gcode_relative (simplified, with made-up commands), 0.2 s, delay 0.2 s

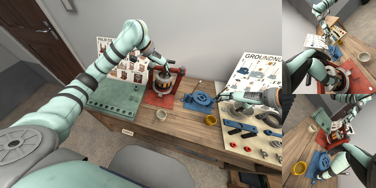R 451 -262 185, 16 -4 -99, 35 93 2, 67, tips 13 0 105, 18 79 106, 3 80 105. L 500 65 247, 1 -1 -100, -16 99 -1, 54, tips 12 -5 104, 19 -73 106, 3 -71 106. Base. Head 18 46. Camera 150 24 569, 54 21 -81, 30 -95 -5

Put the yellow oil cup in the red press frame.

T1 G91 G1 X-5.5 Y-2.8 Z-40.9 A-1.6 B-3.7 C3.7 S56.4
T1 M100 (thumb) 0.0 -2.3 0.3
T1 M100 (index) 0.1 1.7 0.1
T1 M100 (middle) 0.0 0.1 0.1
T2 G91 G1 X-5.3 Y46.1 Z8.2 A-0.2 B-0.4 C3.7 S55.7
T2 M100 (thumb) 1.0 -1.7 0.1
T2 M100 (index) -0.9 1.2 0.1
